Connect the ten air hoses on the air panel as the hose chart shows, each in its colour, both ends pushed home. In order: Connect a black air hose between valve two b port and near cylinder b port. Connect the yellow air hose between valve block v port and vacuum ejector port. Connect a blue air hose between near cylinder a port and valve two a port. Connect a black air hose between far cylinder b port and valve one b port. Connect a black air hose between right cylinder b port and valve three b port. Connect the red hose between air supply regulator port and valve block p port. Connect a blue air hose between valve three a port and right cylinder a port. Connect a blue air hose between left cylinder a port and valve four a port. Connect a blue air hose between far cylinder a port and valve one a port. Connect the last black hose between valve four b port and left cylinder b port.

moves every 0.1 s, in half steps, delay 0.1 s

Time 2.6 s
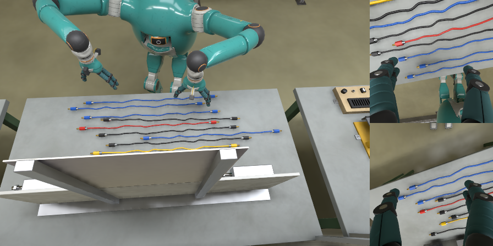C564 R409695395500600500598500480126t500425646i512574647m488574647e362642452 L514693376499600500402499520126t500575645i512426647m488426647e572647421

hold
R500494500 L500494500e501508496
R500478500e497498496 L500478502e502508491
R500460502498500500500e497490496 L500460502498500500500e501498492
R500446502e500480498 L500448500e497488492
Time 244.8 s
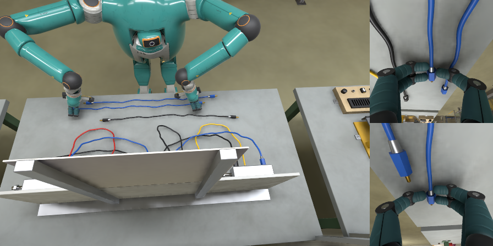C564 R372729379466594497508500400013t500482630i512510629m488513631e334647422 L524727390534594502493500600012t500517630i512489629m488487630e560631413

Rt500505498i500499500m500497498 Lt500488493i500506497m500510496
Rt500512493i500494497m500491495 Lt500482488i500511493m500515492
Rt500518489i500489494m500486492 Lt500481487i500513492m500517490
R498504502500500500500t500519488i500487493m500484491 Li500513493
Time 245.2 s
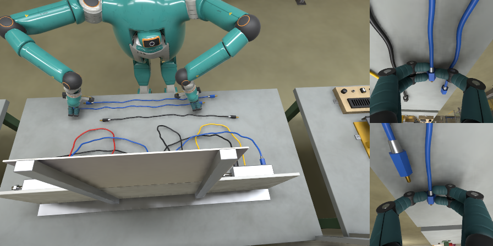C564 R372729379466594497508500400009t500485629i512509629m488513630e334647422 L524728390534594502493500600009t500515629i512490629m488487631e560631413

hold
Ri500487493 Lt500481487m500518490
Rm500483491 Li500513493
Rm500482490 L500502500
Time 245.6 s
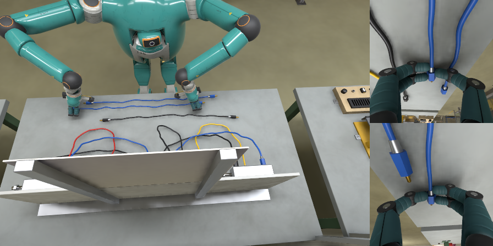C564 R372729379466594497508499400008t500485629i512509629m488513631e334647422 L524728390534594502493500600008t500514629i512490629m488487631e560631413

hold
R498498502 L500496500
R500488502500498500500 L498486500500502500500
R502468502500496500500t500519487i500486492 L496466499500506500500t500483489i500512494m500516491
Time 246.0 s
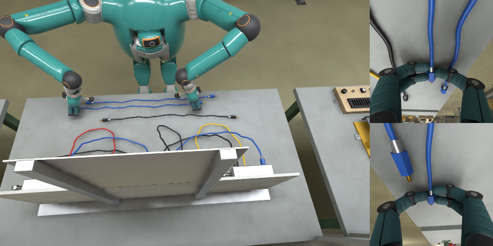C564 R372728379466594497508500400008t500485629i512509629m488513631e334647422 L524727390534594502493500600008t500514630i512490629m488488631e560631413

R504448501500496500500t500516490i500489494m500485492 L496448499500510500500t500486491i500510495m500514493
R508428501500494500500t500514491i500490495m500486493 L494428499500514500500
R511414502500492500500e498464513 L492412499500516500500
R513404502500490500500t500515491e502458512 L489400498500518500500e504448532
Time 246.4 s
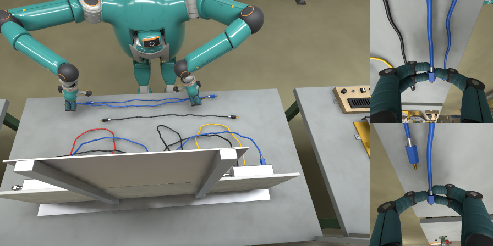C564 R373715379466594495513499401008t500485630i512509630m488513632e333643424 L523714390534594499502500600008t500514630i512490630m488488631e562625416

R513400502500488500500i500489494m500486492 L489398498502522500500e502448532
R520400500502484500500 L487400496502526500500e502452532
R530406496502480500500 L484404493500528500500
R543430490500476500500t500516489i500488493m500485491 L483428485500530500500
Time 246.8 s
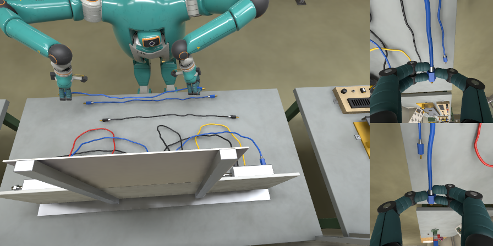C564 R377694379468594492523499403008t500485630i512509630m488513632e334634427 L520692389533594493520500598008t500514630i512490630m488488631e563614424

R552458486500470500500t500515491i500489494m500486492 L482456479500534500500
R556480485500470500500 L481480475502536500500t500485490m500514492
R556488485500472500500 L481488473502536500500t500485491
R560492485500470498500 L483490475500534500500
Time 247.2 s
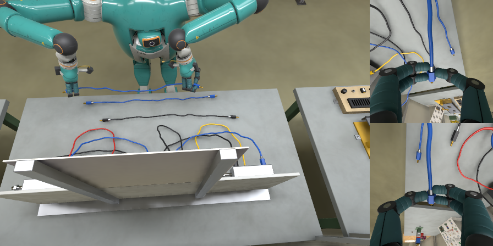C564 R388685376470594485543499410008t500485630i512509630m488513632e338632421 L516683384530594486544499590008t500514630i512490630m488488631e563611425

R566492484498466498500 L484492479498530500500
R570490483498464498500 L484492479498528500500
R572490481500464498500 L486492478500528500500
R574490480500464498500 L486492478500528500500
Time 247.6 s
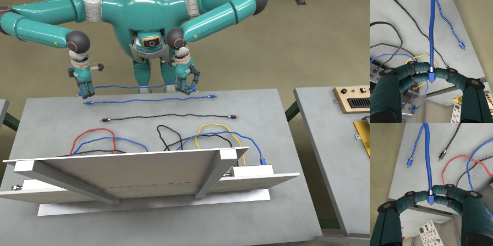C564 R403683373476594477565498424008t500486630i512509630m488513632e346632413 L512681379526594479564500577008t500514630i512490630m488488631e562611424

R572490481500464498500e543494468 L484492479500528502500e494496499
R572490483498464498500e543494470 L483492477500530502500
R572490483498464498500e540496472 L483490475500532500500
R572490481500464498500 L483490477500530500500
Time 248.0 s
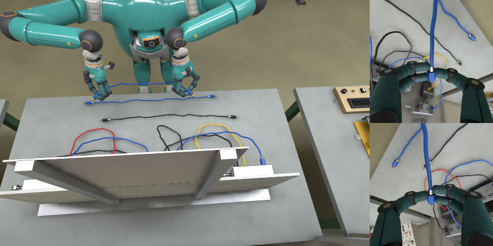C564 R419681368484594471583497444008t500486630i512509630m488513632e355631406 L509679374520594474579500561008t500514630i512490630m488488631e561611424

R572490481500462498500 L483490477500530500500
R570490481498462498500 L485494476500530500500
R570490481498464498500 L484492479500528500500
R572490481498464498500 L484490479500528502500
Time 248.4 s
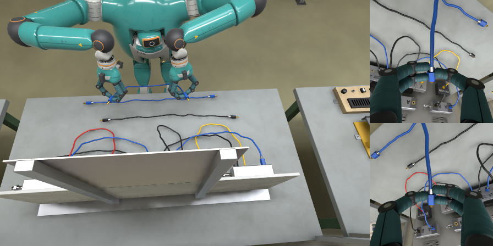C564 R435679364494594468595496470007t500486630i512509630m488512632e364631400 L505677368514594470591499542008t500514630i512490630m488488631e560612423

R570490481498464498500 L486492478500528502500
R562490482500468498500 L486492478500530500500
R552492486500472498500 L483492477500532500500
R543494488498476498500 L486492478500530500500
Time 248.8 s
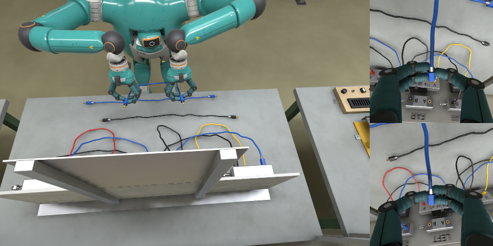C564 R449677360503594467600495495007t500486630i512509630m488512632e374632395 L501675364507595468598500520008t500514630i512490630m488488631e560614421

R537496489498480500500 L488492482498524500500
R527496493500486500500e522492496 L492494487498518500500
R517496495500490498500 L495498493500512500500
R510498498500494498500
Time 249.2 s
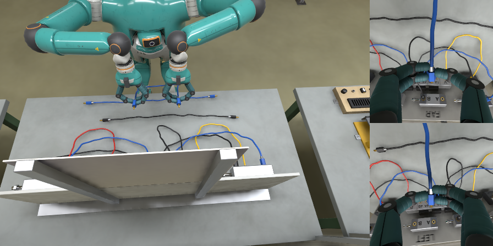C564 R457676358508594467600495508007t500486630i512509630m488512632e380632393 L499674360501594467600500503008t500514630i512490630m488488631e560615420

hold
hold
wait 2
B504499500
B515495500
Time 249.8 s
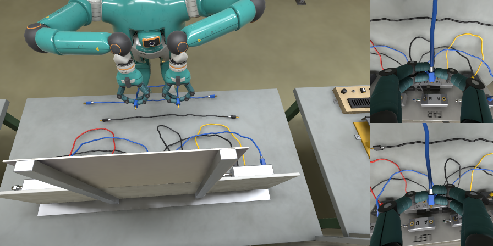C564 R458675358509594467599494510007t500486630i512509630m488512632e380631393 L499674360501594467600500502008t500514630i512490630m488488631e560615420

B530490500
B543485500
B549483500
B548484499
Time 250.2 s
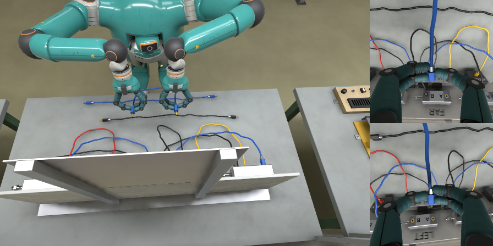C564 R455675347509594467599494510007t500486630i512509630m488512632e377631382 L496673349501594467600500502008t500514630i512490630m488488631e557615408

L500498502 B540486499
B526491500
B510496500
hold
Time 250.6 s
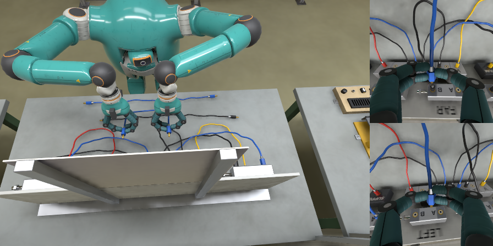C564 R449676327509594468599494510007t500486630i512509630m488512632e372631364 L491674329501595467600500502008t500514630i512490630m488488631e552615390

hold
hold
hold
L499502496
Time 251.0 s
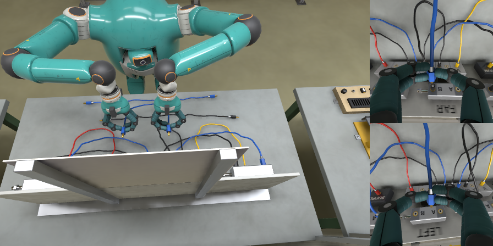C564 R450675329509594467599494510007t500486630i512509630m488512632e372631364 L491673331501594467600500502008t500514630i512490630m488488631e552615390

hold
hold
hold
hold
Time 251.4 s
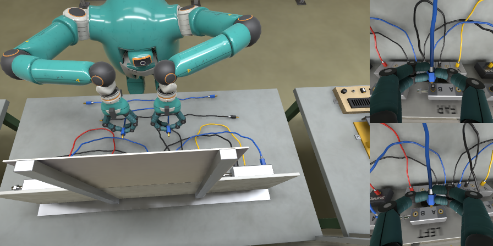C564 R449675328509594467599494510007t500486630i512509630m488512632e372631364 L491673330501594467600500502008t500514630i512490630m488488631e552615390

hold
hold
R501506496 L500498500
R500514490 L500496498
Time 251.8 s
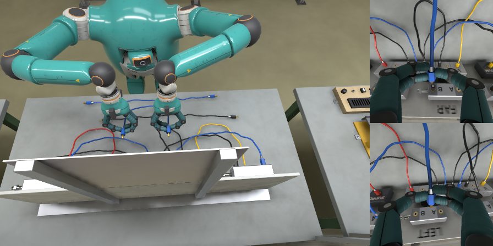C564 R449676328509594467599494510007t500486630i512509630m488512632e372631364 L491673330501594467600500502008t500514630i512490630m488488631e552615390

R500528478 L501494494
R502538465 L501490492
R504552455 L502488489
R504564446 L502484487
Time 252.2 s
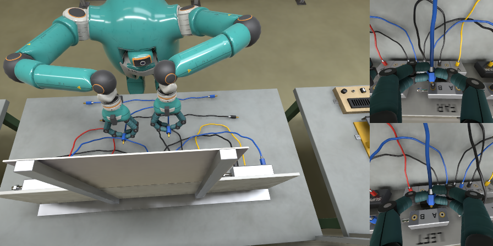C564 R450681323509594467599494510007t500486630i512509630m488512632e373635363 L491672329501594467600500502008t500514630i512490630m488488631e551615390

R503576449 L502486487
R502584455m500486492 L502490487
R503586463t500516489i500487492m500484491e515542491 L503496481
R504582467498500500500t500518487i500486491m500483490e517538493 L502500475
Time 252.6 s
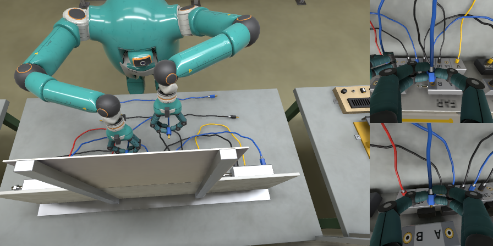C564 R450697313509594468599494510007t500486630i512509630m488512632e376645360 L491669326501594467600500502008t500514630i512490630m488488631e550615389

R505570471t500520486i500484491m500482489 L503504471
R503554475t500519487i500486491m500483490 L503508471
R503534483500500500500t500517488i500487492m500484491 L502508479
R502518489t500515490i500488493m500486492 L500504488
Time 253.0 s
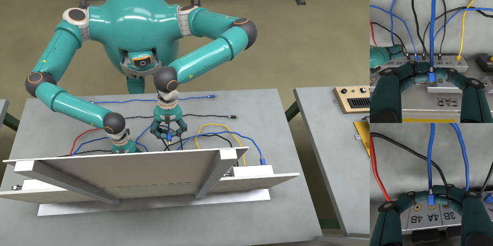C564 R451713306508594467599495510007t500486630i512509631m488512632e380652359 L492670320501594467600500502008t500514630i512490630m488488631e548616387

R501506496 L499500494
R500504498 L499500496
hold
hold
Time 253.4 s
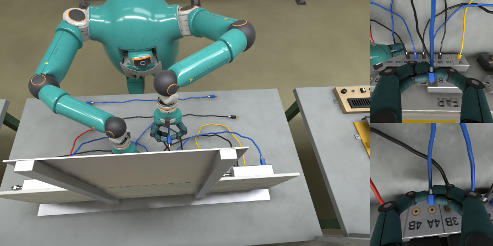C564 R451715305508594468599495510007t500486630i512509631m488512632e381654359 L492670318501594467600500502008t500514630i512490630m488488631e547617386

hold
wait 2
R502494489511498502500
R504492479519496503500
R506494479514496501500
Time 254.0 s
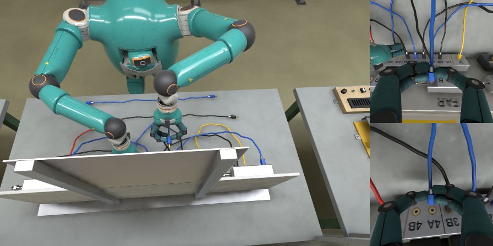C564 R451715304508595470599495510007t500486630i512509631m488512632e382654359 L492671318501594467600500502008t500514630i512490630m488488631e547617386

R503502483
R501506484
R499508482
R501506484
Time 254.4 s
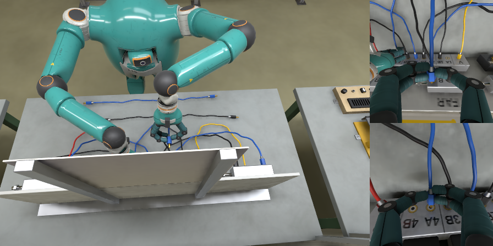C564 R452715300508597477599495512007t500486630i512509631m488512632e388654358 L492671318501594467600500502008t500514630i512490630m488488631e547617386

R501504486t500517488i500487492m500484491
R499504486t500519487i500486491m500483490 L502502498
R499504484t500520485i500484490m500482489
hold
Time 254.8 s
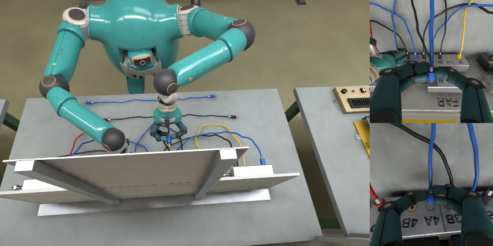C564 R452715299508597477599494512007t500486630i512509631m488512631e389655358 L492670319501594467600500502008t500514630i512490630m488488631e547617386

hold
R498504490
R498504498
R496504513
R497504529
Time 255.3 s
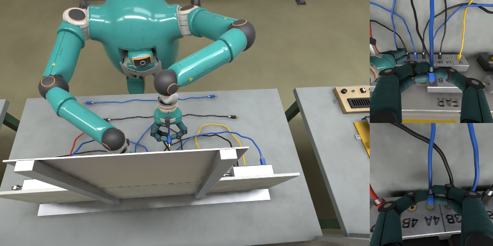C564 R452715299508597476599494512007t500486630i512508631m488512631e388655358 L492670319501594467600500502008t500514630i512490630m488488631e547617386

R498504531
R498500521t500517488i500487492m500484491
R500500510t500515490i500489493m500486493
hold
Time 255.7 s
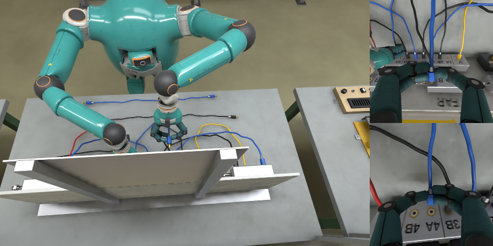C564 R452716304508597476599495512007t500486630i512508631m488512631e384655358 L492670318501594467600500502008t500514630i512490630m488488631e547617386

hold
hold
hold
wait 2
R496492503500502500500e494488501 L500500502
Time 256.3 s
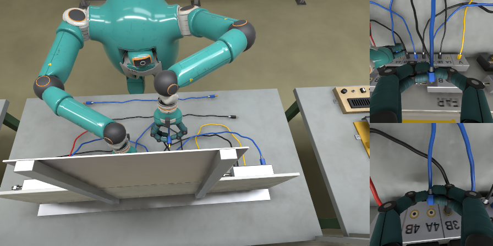C564 R452716304508597477599495512007t500486630i512508631m488512631e384655358 L492671318501594467600500502008t500514630i512490630m488488631e547617386

R493480507500506500500 L501498504500498502500
R487462517500514500500 L504496509500494502500
R482446524500520502500 L506496513500490500500
R475426529498526502500 L509496517500486498500
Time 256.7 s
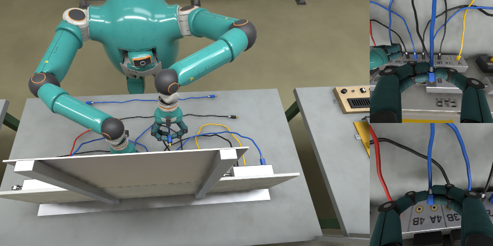C564 R450710307506597476600495504007t500486630i512508631m488512631e382652359 L492670320501594467600501505008t500514630i512490630m488488631e548617387

R470416536500530502500 L510498521500484500500
R469408540500532502500t500516489i500488493m500485492e476442513 L511500524500484500500
R467408541500532502500t500518487i500486491m500484490e478440514 L511500524502484500500
R463408541500534502500t500520486i500485490m500482489 L511500524502482500500e502484512
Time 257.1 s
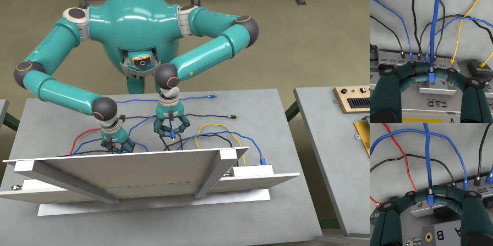C564 R443691314499597474598497482007t500486630i512508631m488512632e377641361 L495670324506594467599500517008t500514630i512490630m488488631e550615389

R457416543501536504500t500521485i500484490 L513504526500480500500e506488513
R449432544501536504500 L514504530500476500500
R441458545501534504500 L517512538502472500500
R437474542500532502500 L520514543500468500500
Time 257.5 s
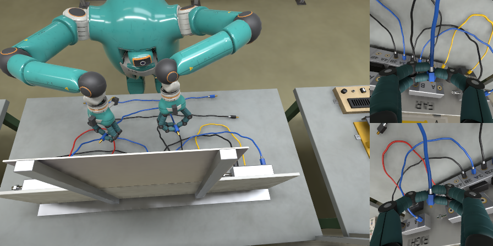C564 R433675324490596475590498457007t500486631i512508631m488512632e371631364 L498671331511594469594500533008t500514630i512490630m488488631e551613391

R433492543500530502500 L523520547500464500500
R428508542500528502500 L521526549500462500500
R428516540500526502500t500518488i500486492m500484491 L521528549500462500500
R428518540500526502500t500516490i500488493m500486492e439500534 L523530549502462498500
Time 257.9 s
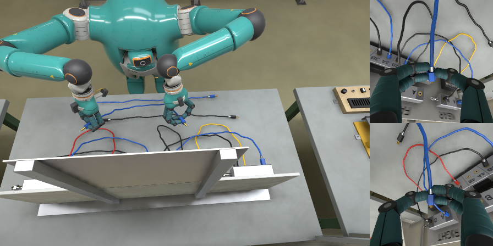C564 R417673333483596477578499438007t500486631i512508631m488512632e359628370 L503676341519594472582500557008t500514630i512490630m488488631e555612394

R426518540500528502500e442498537 L523532547502462500500
R426520540500528502500e446500538 L521534547500462500500
R428524540503528504500 L521536547500462500500
R430530539500528502500 L522538543502462500500
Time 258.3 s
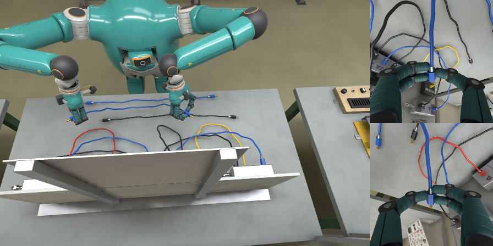C564 R401678342477595481564499423007t500486631i512508631m488512632e346629378 L508683352526594479563500578008t500514630i512490630m488488631e557613396

R434540537500528502500 L522540541502462500500
R441548533500530502500 L519542539500462500500e504508499
R449556532500530502500 L517542538500462500500e500504498
R453568529501530504500 L514546534500462500500
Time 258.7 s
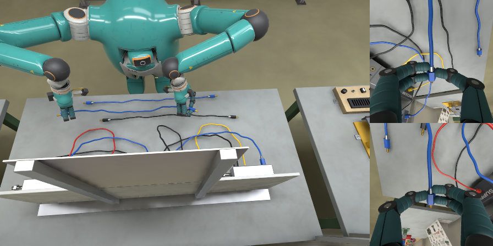C564 R387687350472595486545500411007t500486631i512508631m488512632e335632386 L512692361531594487538500593008t500514630i512490630m488488631e559615396

R456578526501530504500 L514550530500464500500
R460590526500530502500 L515554526500466500500
R464590525498530502500 L515552524500466500500
R469580522498526502500t500517489i500487492m500485492 L512544520500472500500
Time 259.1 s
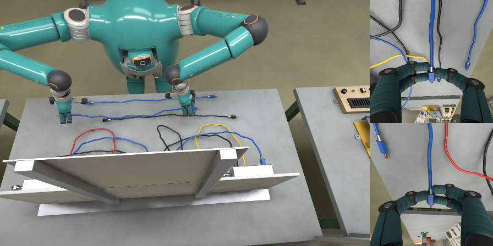C564 R378705357468594493524501403007t500486631i512508631m488512632e329637391 L515703368534594496511500599008t500514630i512490630m488488631e559618395

R476568515500518500500 L511538514500480500500
R485556509500512500500t500516489i500488492e496514501 L510532510500486500500
R491548506498510500500 L512530508500488500500
R493544505498506500500 L513528506500492500500
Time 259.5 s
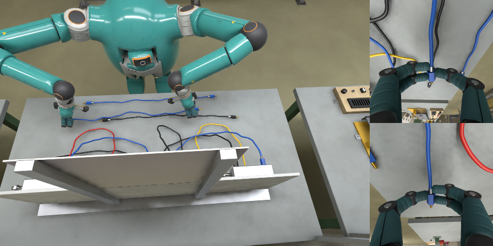C564 R373719360466594497511500401007t500486631i512509631m488512632e327643392 L518711371534594501496500600008t500514630i512490630m488488631e560622393

R495542505500504500500 L513526506500494502500
R496534503 L509520502
R500524500 L509514502500498500500
R500514500 L504508501
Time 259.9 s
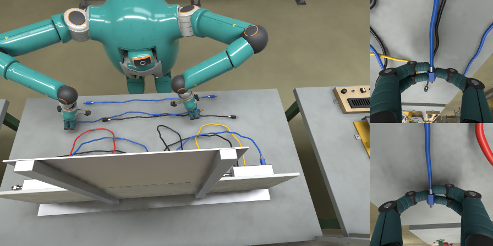C564 R372727361466594497508500400007t500486631i512509631m488512632e327646391 L520716372534594503492500600008t500514630i512490630m488488631e562625393

L502502500
Rt500518488i500487492m500484491
Rt500519486i500485490m500482489
Rt500520486
Rt500514490i500491493m500488492
Rt500501496i500503498m500500497
